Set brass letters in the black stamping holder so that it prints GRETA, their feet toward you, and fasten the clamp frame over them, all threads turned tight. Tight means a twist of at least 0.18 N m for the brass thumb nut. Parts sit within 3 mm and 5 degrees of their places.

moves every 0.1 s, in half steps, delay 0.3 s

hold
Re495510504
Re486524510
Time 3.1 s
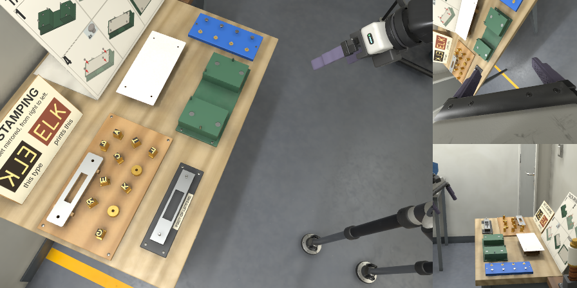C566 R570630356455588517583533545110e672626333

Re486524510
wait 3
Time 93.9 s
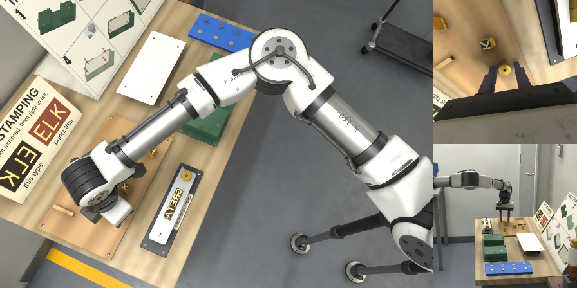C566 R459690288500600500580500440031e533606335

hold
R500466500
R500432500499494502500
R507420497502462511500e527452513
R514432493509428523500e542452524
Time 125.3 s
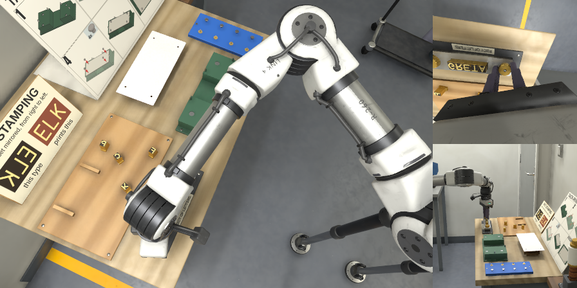C566 R486684276501600500477501403025e542599341

R496500499499618502500
R497500501499618502500e499484494
R498500499500610500500
R498500499500570500500
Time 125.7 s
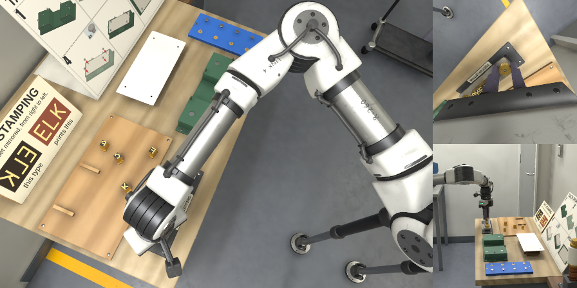C566 R486684276500600500411500454025e542596340

hold
R497500501499506502500
hold
hold
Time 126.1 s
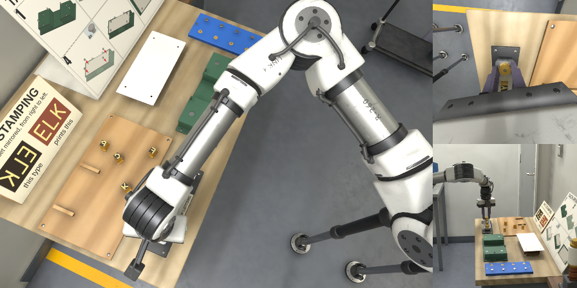C566 R486684275501600500401501515025e541594339

R497500501500500500510
hold
hold
hold
hold
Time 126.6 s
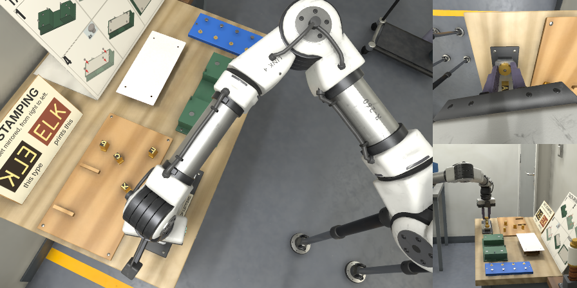C566 R486684275501600500401501516025e542594340

hold
R502472501502496501500
R502446504501490506500e522464503
R509442518503476517500e548478525
R516454537507462526500e572500546
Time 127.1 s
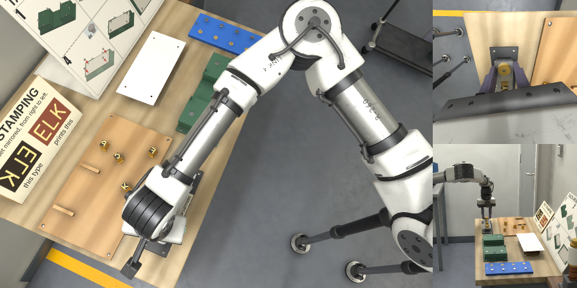C566 R485684276500600500401500516035e542593340

R520474552512454532500e584498547
R523492559518448531500e587492539
R531498569522434517500e589514540
R534500578524424500500e583516534
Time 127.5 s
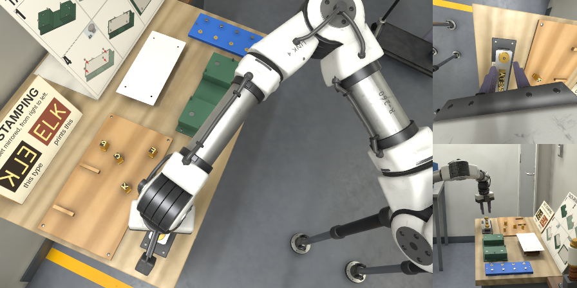C566 R487673281486599502401486495035e556590347

R531502576517430482500
R529502565508440470500
R526508558500448464500
R522518553496456466500
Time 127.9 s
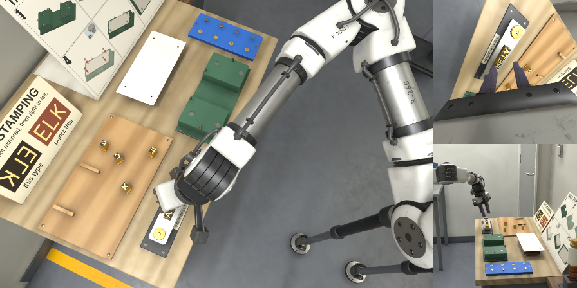C566 R494673296475597506418482446035e572592354

R514532536496470478500
R507542514498482489500e492518504
R502544504
R500540500501498498465
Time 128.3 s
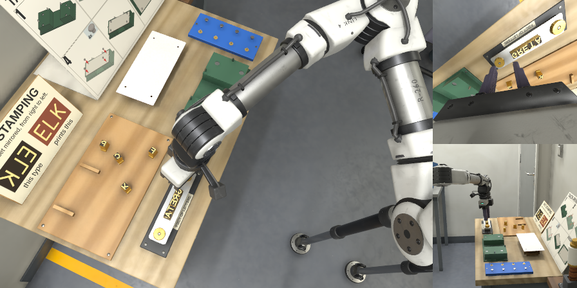C566 R498675308497600501439499421035e574595355

R500524500
hold
R500500500
hold
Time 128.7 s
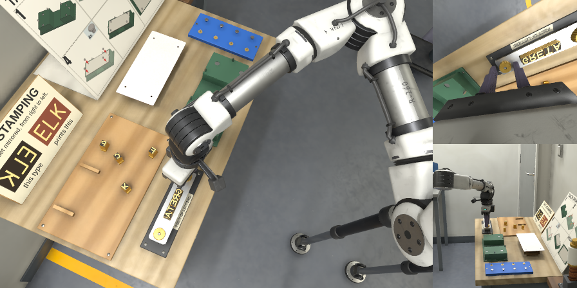C566 R499684309501600500444500417035e572599356

hold
R502500501500508500500
R502500501500546500500
R501500503500586500500e499490497
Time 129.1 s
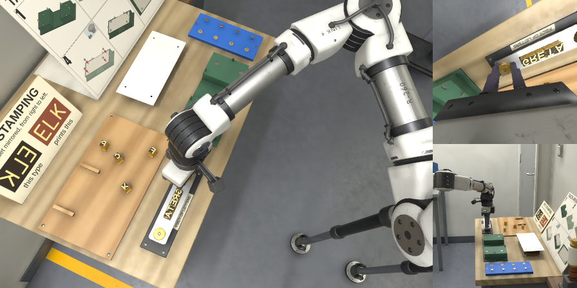C566 R499684309500600500444500417025e572599356

R499500502500608500500
R501500503500612500500e498486496
R502500501500614500500
R502500501500606500500e498486496
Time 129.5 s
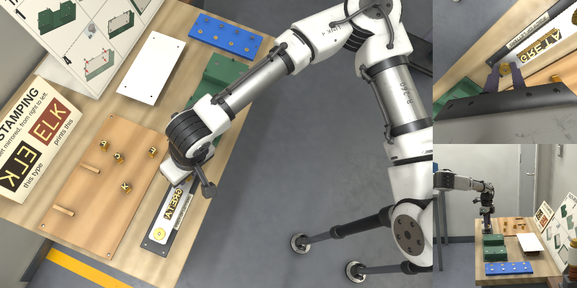C566 R499684309500600500415500447025e572598355

R500500500500566500500
R500500500500526500500
hold
hold
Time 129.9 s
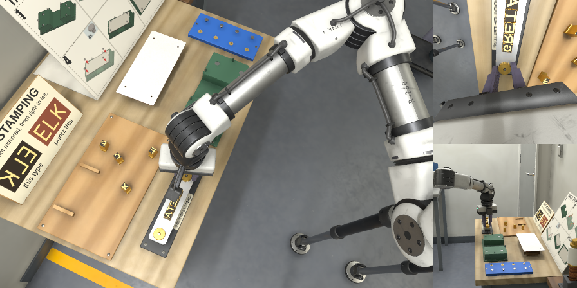C566 R499684309500600500402500520026e571595355

R500500500500500500510
hold
hold
hold
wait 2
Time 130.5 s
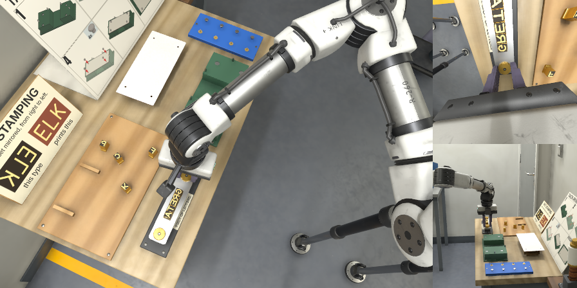C566 R499684309500600500403500525025e571595355

R500496500
R500472500
R501444503501500503500
R504424515504500508500
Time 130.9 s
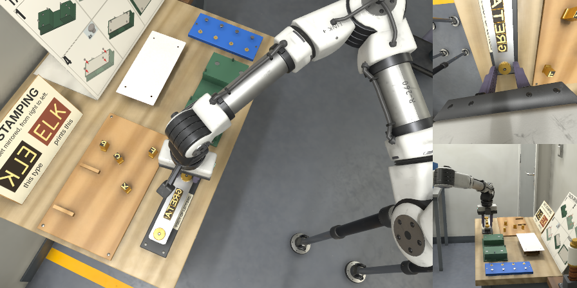C566 R499684309500600500403500525035e571595355

R511418534508500513500e557480505
R514418551514500519500e578488509
R518420563518500524513e589508512
R518420570519500525500
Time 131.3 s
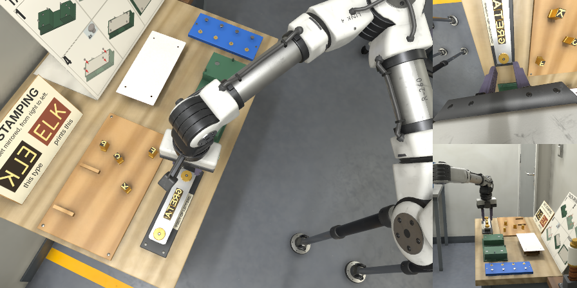C566 R500669313495600503403494525035e579589355

R516422569519502525525
R516432559516500523500
R513448545514500519500
R507470526
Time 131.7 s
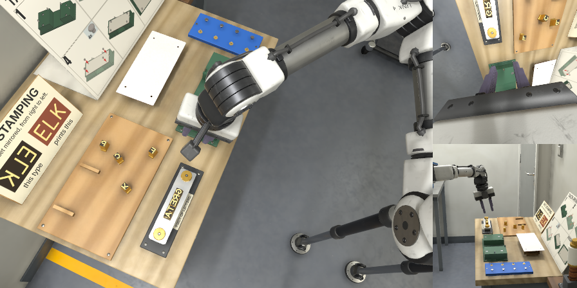C566 R503652327477596516406473523047e598588356

hold
R499500502500500500500
hold
hold
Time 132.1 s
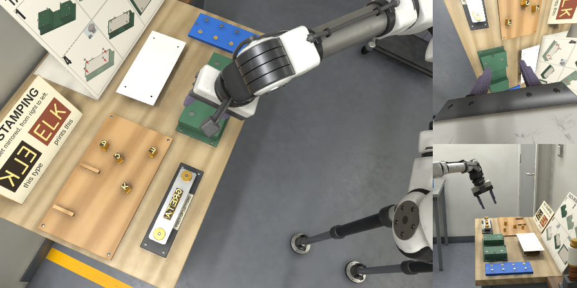C566 R505645333469592522409464521060e607587355

hold
hold
hold
hold
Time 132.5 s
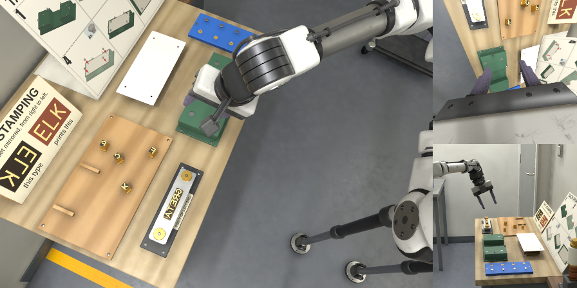C566 R505645333469592522409464521060e607587355

hold
hold
hold
hold
